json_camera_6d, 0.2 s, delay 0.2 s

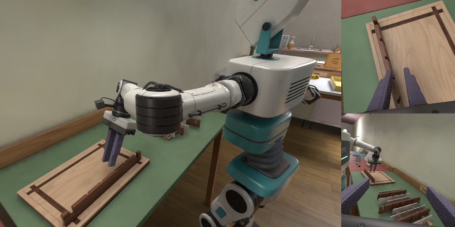R 389 -270 1042, -91 23 -35, -41 -44 80, 128. L -218 166 639, -28 95 10, -77 -29 56, 26. Base. Camera 538, 2 -90 -44
{"right": {"position": [0.389, -0.270, 1.042], "rotation": [-0.033, -0.869, -0.494, -0.415, -0.437, 0.798], "gripper": 0.128}, "left": {"position": [-0.218, 0.166, 0.639], "rotation": [-0.566, -0.083, -0.820, -0.775, -0.287, 0.564], "gripper": 0.026}, "base": [0.000, 0.000, 0.000]}

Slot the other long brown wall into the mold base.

{"right": {"position": [0.389, -0.270, 1.043], "rotation": [-0.033, -0.869, -0.494, -0.415, -0.437, 0.798], "gripper": 0.128}, "left": {"position": [-0.193, 0.116, 0.746], "rotation": [-0.762, -0.148, -0.631, -0.545, -0.381, 0.747], "gripper": 0.028}, "base": [0.000, 0.000, 0.000]}
